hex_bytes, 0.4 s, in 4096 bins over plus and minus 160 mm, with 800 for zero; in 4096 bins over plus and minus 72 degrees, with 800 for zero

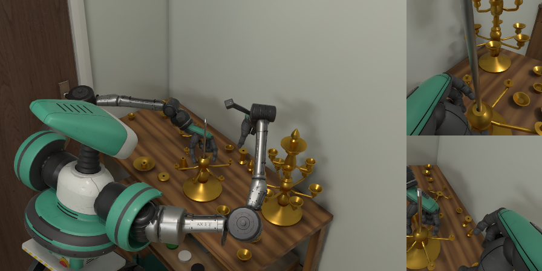R 166 1027 1338, -25 97 7, 22 -1 98, 38, tips 15 11 125, 15 83 125, 6 44 74, -10 40 66, -21 39 60. L 46 1193 1419, 9 86 -49, -99 1 -17, 37, tips 15 -11 124, 15 -82 125, 6 -44 73, -10 -41 62, -21 -39 58. Base. Camera 1336, 2 61 79, 100 -4 0

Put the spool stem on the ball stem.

8008008008008008009C48008008008008008008008008008008008008008008005DE86956582F7FE7AFBC57FF7C08007FE83C8008007FE80C80180B82D7FC808816800800800
